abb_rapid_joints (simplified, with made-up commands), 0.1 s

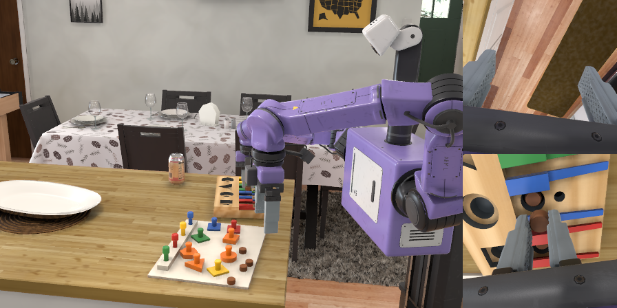R joints 124 111 60 109 -59 -119 -43, 345 -552 90, 0 1 -100, -99 12 0, 21. L joints 170 28 22 108 -4 -89 55, 441 225 304, 0 0 -100, 0 100 0, 94. Torso joints 828. Base. Camera 659 1235 757, -13 -95 -29, -99 13 2
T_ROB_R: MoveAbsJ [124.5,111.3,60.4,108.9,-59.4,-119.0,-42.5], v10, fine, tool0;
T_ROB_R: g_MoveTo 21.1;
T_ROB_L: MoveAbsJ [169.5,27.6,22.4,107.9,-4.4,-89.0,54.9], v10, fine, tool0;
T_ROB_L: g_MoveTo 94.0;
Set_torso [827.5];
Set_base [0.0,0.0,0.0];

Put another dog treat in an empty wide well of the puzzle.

T_ROB_R: MoveAbsJ [127.5,110.2,60.3,94.2,-61.2,-119.2,-55.1], v600, fine, tool0;
T_ROB_R: g_MoveTo 0.0;
T_ROB_L: MoveAbsJ [169.5,27.6,22.4,107.9,-4.3,-89.1,54.9], v10, fine, tool0;
Set_base [-0.1,0.0,0.0];
